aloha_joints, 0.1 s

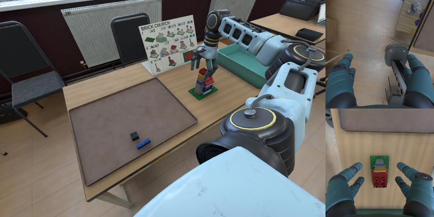R joints 56 93 -52 79 95 -94 -3, 383 -590 166, 3 8 -100, 98 -18 1, 74, tips 19 -45 131, 19 45 131, -19 44 131, -19 -45 131. L joints 142 71 -116 108 -67 108 -54, 397 338 315, 0 0 -100, 0 -100 0, 112, tips 19 66 131, 19 -66 131, -19 -66 131, -19 66 131. Torso joints 662. Head -44 50. Camera 108 -55 558, 46 -45 -77, -70 -72 0
[2.481, 1.240, -2.023, 1.877, -1.175, 1.883, -0.936, 1.00, 0.019, 0.066, 0.131, 0.019, -0.066, 0.131, -0.019, -0.066, 0.131, -0.019, 0.066, 0.131, 0.985, 1.623, -0.902, 1.383, 1.666, -1.648, -0.045, 0.66, 0.019, -0.045, 0.131, 0.019, 0.045, 0.131, -0.019, 0.044, 0.131, -0.019, -0.045, 0.131, 0.662, -0.769, 0.873]

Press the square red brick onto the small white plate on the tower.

[2.481, 1.240, -2.023, 1.878, -1.176, 1.883, -0.936, 1.00, 0.019, 0.066, 0.131, 0.019, -0.066, 0.131, -0.019, -0.066, 0.131, -0.019, 0.066, 0.131, 1.008, 1.613, -0.868, 1.371, 1.648, -1.703, -0.044, 0.67, 0.019, -0.045, 0.131, 0.019, 0.045, 0.131, -0.019, 0.045, 0.132, -0.019, -0.045, 0.132, 0.662, -0.768, 0.873]
